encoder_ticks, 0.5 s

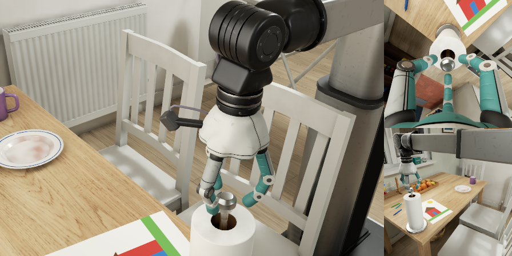R joints 92 203 203 0 -89 169, 25 -850 289, -1 -2 -100, -16 99 -1, 48, tips 0 -32 147, 28 16 147, -28 16 147. Torso joints 805. Camera 361 -1255 718, -61 60 -52, 68 74 4
3090,203,203,2043,1035,3970,48,0,-32,147,28,16,147,-28,16,147,805

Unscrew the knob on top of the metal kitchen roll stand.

3090,205,205,2044,1023,3970,48,0,-32,147,27,16,147,-27,16,147,803
